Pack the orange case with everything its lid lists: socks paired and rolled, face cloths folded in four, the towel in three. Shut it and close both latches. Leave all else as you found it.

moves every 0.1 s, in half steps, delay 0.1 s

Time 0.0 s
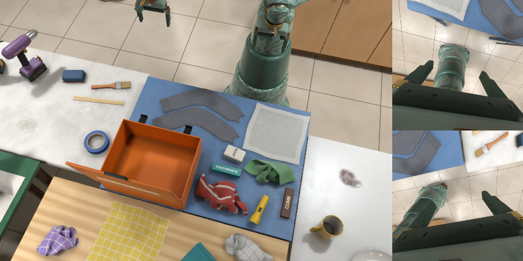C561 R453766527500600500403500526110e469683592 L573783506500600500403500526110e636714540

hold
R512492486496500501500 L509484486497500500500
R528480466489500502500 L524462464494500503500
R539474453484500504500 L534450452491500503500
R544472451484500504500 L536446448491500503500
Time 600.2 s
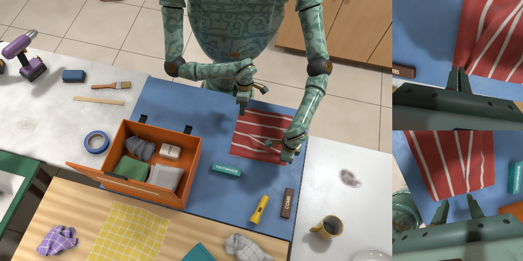C561 R546817447504597474476476406043e475778479 L585833397498600501526500597004e615765462

hold
hold
L504500519509500497533
L510500537517500495540
L512500546519500494540
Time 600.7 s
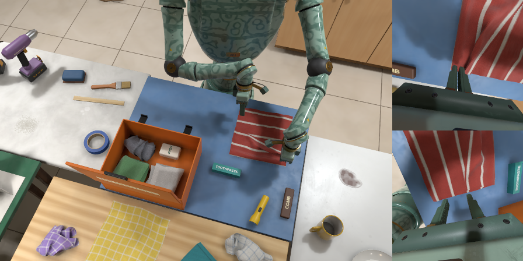C561 R546817447504597474476476406043e475778479 L585833399499600503526497597016e615765462

L511502544517500495526
L507512529511500498500
L502520511
L500522506
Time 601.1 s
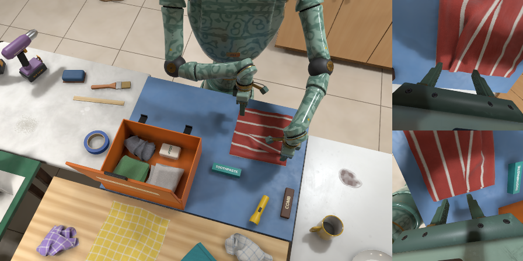C561 R546817447504597474476476406043e475778479 L588834407502599515526485595070e617766464

L503522506
L504512510
L504504516
L504500519
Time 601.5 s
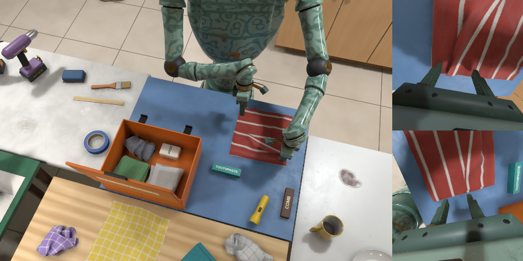C561 R546817447504597474476476406043e475778479 L588838409502599515526485595070e616767465

L505498517
L505498517
L504500519
L504500519
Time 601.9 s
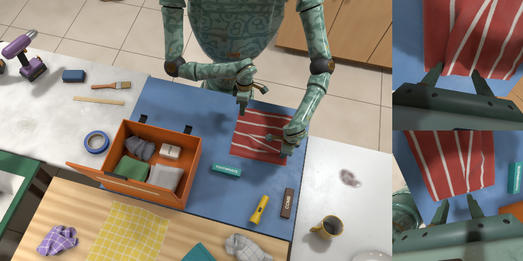C561 R546817447504597474476476406043e475778479 L589838413502599515526485595070e620769467

L504500519
L505498517
L505498517
hold
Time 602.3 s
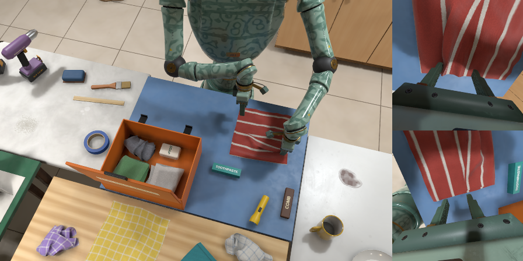C561 R546817447504597474476476406043e475778479 L590838416502599515526485595070e624770470

hold
hold
R504506480506502497500 L499494499500500500497
R507512461513502496500 L499490496500500500496
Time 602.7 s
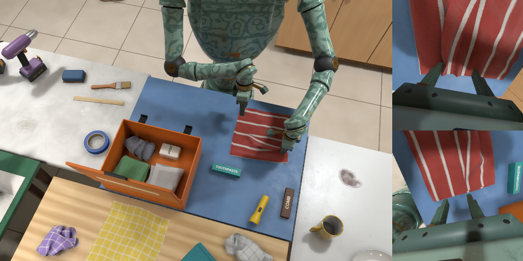C561 R546817447504597474476476406043e475778479 L590838418502599515526485595070e625770471

R507514455516500496500 L500488494499500501500
R509512454514498495497 L499488496
R509512456514500495500 L499488496497500500500
R509512456514500495500 L496488496497500500496
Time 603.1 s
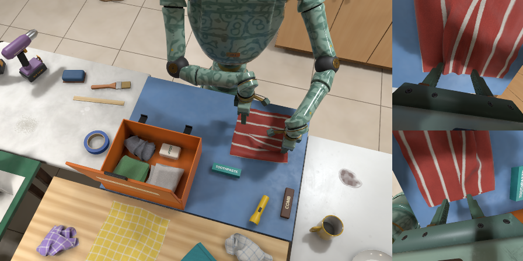C561 R548821438507599485475487404040e478775475 L590836417502599515526485596066e625770470

R509512456514500495500 L499488496497500500500
R507510458513500496500 L499486496499500501489
R504506475 L493478501497500506500
R500500492501500499500 L487466509494498508489
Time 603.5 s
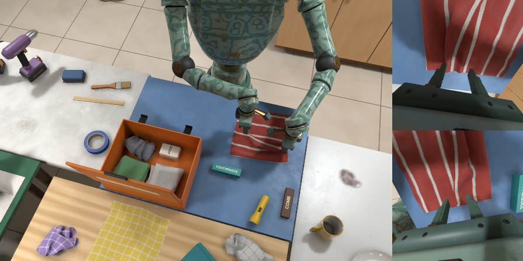C561 R550824428510599497474499403040e485770471 L590833415501599513526487596051e626769470

L485462514493498510500
L484464512494500511500
L490480507
L497494503500500503500
